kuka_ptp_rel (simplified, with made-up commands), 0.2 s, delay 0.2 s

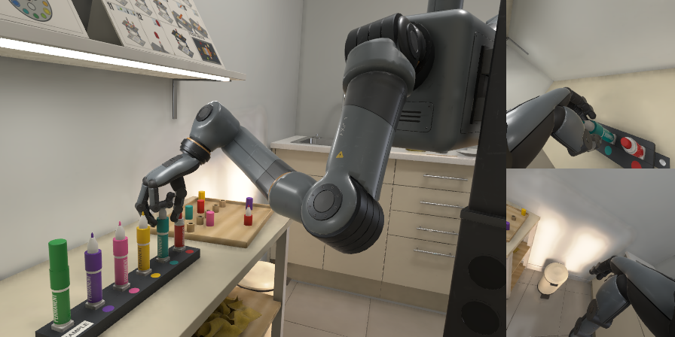R joints 48 147 -79 130 -48 22 159, 379 -424 282, 0 -1 -100, 100 -1 0, 96, tips 17 -13 122, 29 106 123, 6 107 125, -18 107 121. L joints -15 33 -3 127 -5 -103 82, 395 438 118, 0 0 -100, -28 -96 0, 29, tips 16 -24 124, 26 -70 124, 6 -69 125, -13 -40 66. Torso joints 685. Base. Camera -230 814 358, 69 -70 -18, -71 -71 4

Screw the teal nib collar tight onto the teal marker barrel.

L: PTP_REL {A1 0.13, A2 0.01, A3 -0.01, A4 -0.15, A5 0.11, A6 -0.23, A7 -0.11}
L: GRIP(16.5)
L: SET_index({index_x -0.2, index_y 2.3, index_z 0.0})
L: SET_middle({middle_x 0.0, middle_y 1.1, middle_z 0.0})
